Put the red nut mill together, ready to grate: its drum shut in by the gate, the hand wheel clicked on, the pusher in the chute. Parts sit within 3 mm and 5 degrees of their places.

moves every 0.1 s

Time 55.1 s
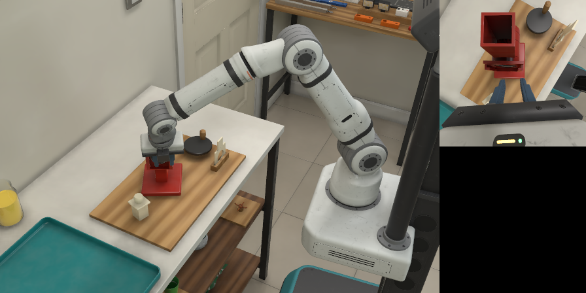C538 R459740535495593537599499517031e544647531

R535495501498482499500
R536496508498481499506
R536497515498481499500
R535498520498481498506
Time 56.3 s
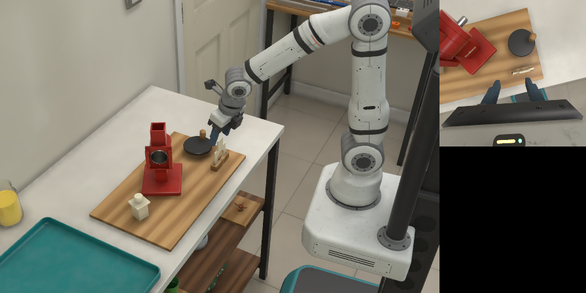C538 R496742567477596517558499581054e584632544

R509510525500488499500
R503508513500492499500
R501505505
hold
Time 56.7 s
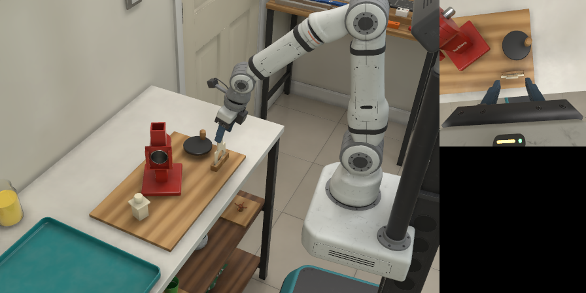C538 R499745574476596513548500588054e583632546

hold
R499500500500499500500
hold
R500500500500500500500
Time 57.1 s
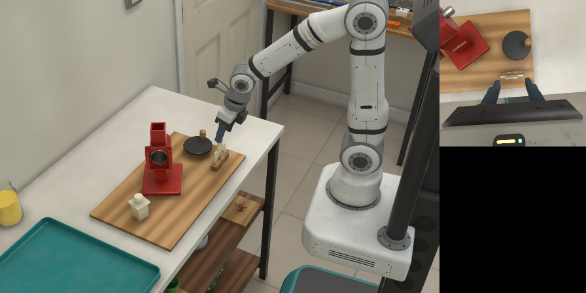C538 R498745574476596513547500588054e583632546

hold
hold
R498507500
R496514501499500501494
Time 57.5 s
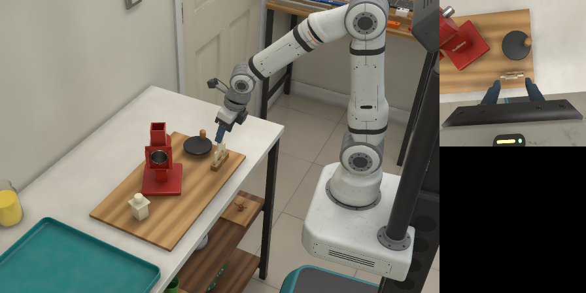C538 R498746574476596513547500588054e583633546

R495518501
R496517501500500501491
R497515500500500500500
R498512501
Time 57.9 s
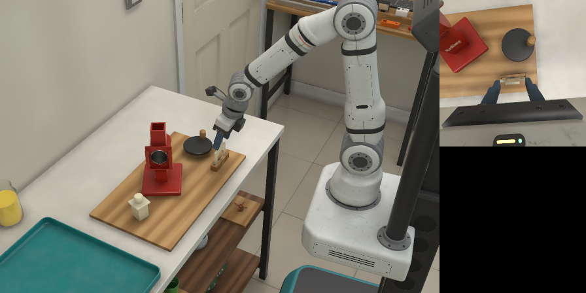C538 R497753574475596513547501588054e576634548

R498507501
hold
R500500500500500500460
R500500500500500500460
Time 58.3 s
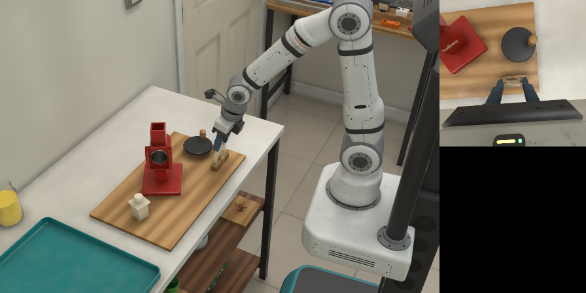C538 R496755575475596512547501588036e575634549

R500500500500500500464
hold
hold
hold
R500490500
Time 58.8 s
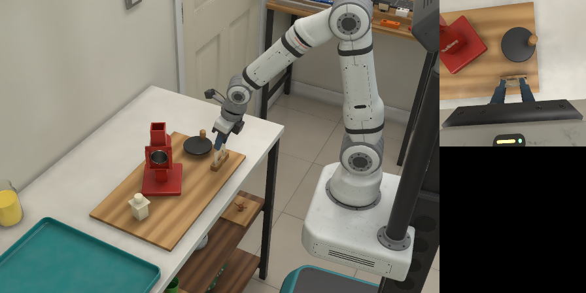C538 R496755575475596512547501588029e575634549

R500480500
R501473499500502500500
R500472496500505500500
R498468488500509500500
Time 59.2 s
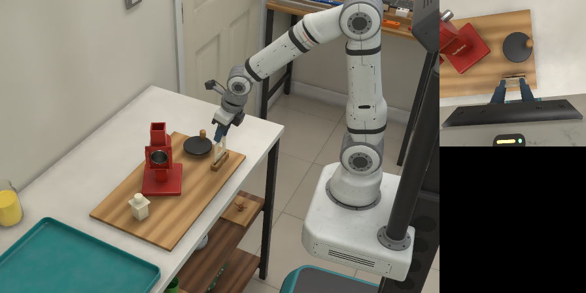C538 R496746574475596513550501587029e581633547

R496464479500513500500
R492460472500515500500
R488460469500516500500
R483462468500517500500
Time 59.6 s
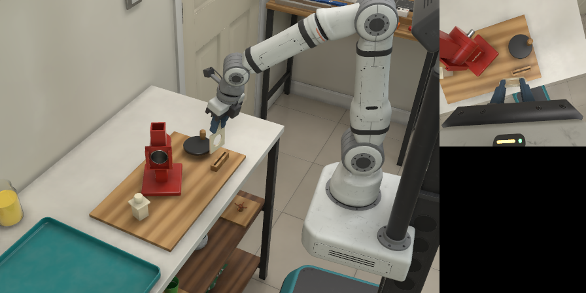C538 R494730564479596518566501575029e588632543

R479463468500518500500
R474466470499519500500
R470469473499519500500
R467474476499519500500
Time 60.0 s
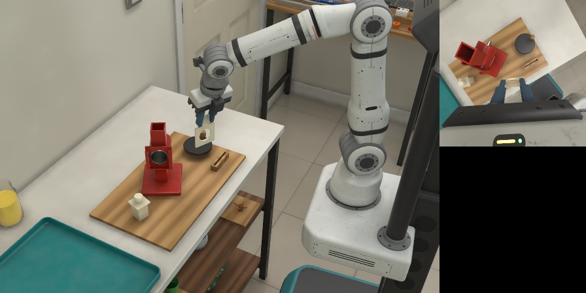C538 R484716552484596523583501555029e582633542

R464477479500519500500
R461482484500519500500
R458486488500519500500
R457493492500518500500
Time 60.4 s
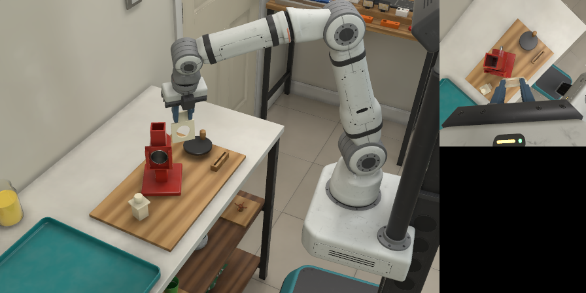C538 R469708544491596526595500531029e564637539

R459499495500518500500
R466506499500516500500
R474510501500513501500
R486511502500508501500
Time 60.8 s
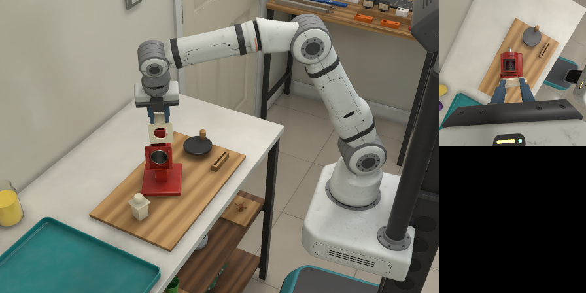C538 R454709543498596528600500509029e547644537

R494510501500505501500
R499507500
R500504500
R500501500
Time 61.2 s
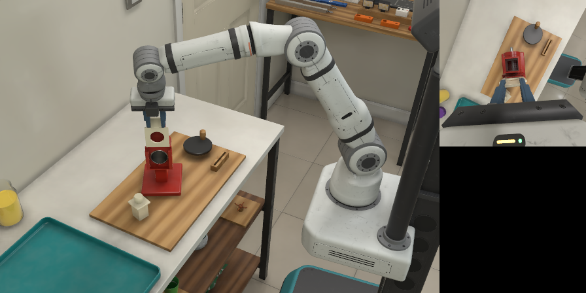C538 R453712543498596528600501504029e545646537

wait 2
R500500500
R500501501
R500503501501501500500
R500504501
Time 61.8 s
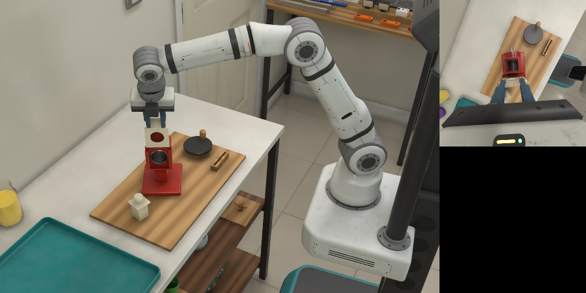C538 R453713543498596528600501504029e545646537

R500505500
R500504501
R500504501
R500503502
